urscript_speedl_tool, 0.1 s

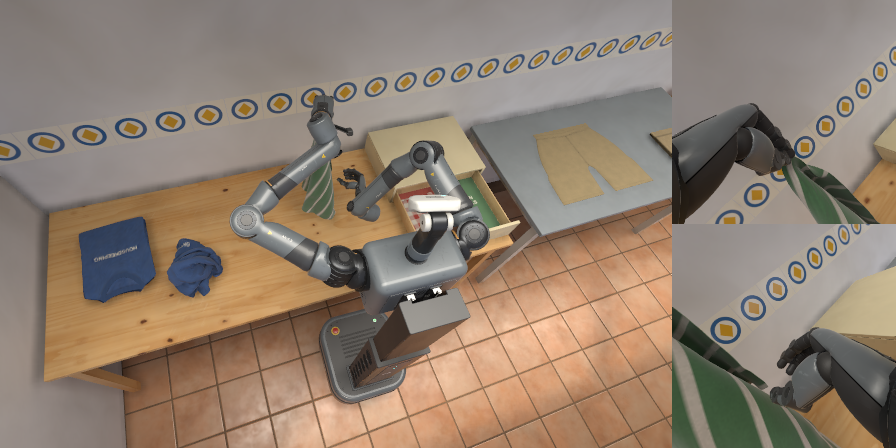R 134 1278 956, -78 28 55, 58 1 82, 29, tips 17 24 123, 26 70 124, 6 70 124, -15 70 121. L 41 948 973, 1 89 46, 0 46 -89, 0, tips 13 -42 123, 23 -45 123, 6 -52 126, -13 -48 121. Base. Camera 2379, 7 87 49, 100 -8 0

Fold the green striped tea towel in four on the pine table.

speedl(in_tool([0.007, 0.038, 0.062, 0.22, 0.00, -0.14]), a=5) # right
rq_move(176) # right
set_thumb([0.000, 0.000, 0.000]) # right
set_index([0.000, 0.000, 0.000]) # right
set_middle([0.000, 0.000, 0.000]) # right
set_ring([0.000, 0.000, 0.000]) # right
speedl(in_tool([0.000, 0.000, 0.000, 0.00, 0.00, 0.00]), a=5) # left
rq_move(255) # left
set_thumb([0.000, 0.000, 0.000]) # left
set_index([0.000, 0.000, 0.000]) # left
set_middle([0.000, 0.000, 0.000]) # left
set_ring([0.000, 0.000, 0.000]) # left
set_base([0.000, 0.000, 0.00])
